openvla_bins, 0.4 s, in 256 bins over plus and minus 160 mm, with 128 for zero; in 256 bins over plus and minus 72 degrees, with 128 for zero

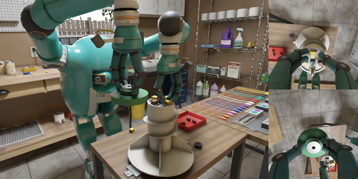R -15 -5 450, 2 95 30, -56 -23 80, 39, tips 0 -29 145, 12 27 146, -12 29 146. L 113 29 601, 2 96 29, -80 20 -57, 25, tips 0 22 146, 12 -21 146, -12 -21 147. Base. Camera 459, -3 -96 -29

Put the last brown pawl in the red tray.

128 128 128 128 128 128 48 128 128 128 128 128 128 128 128 128 117 107 123 129 171 141 51 128 128 128 128 128 128 128 128 128 128 128 128
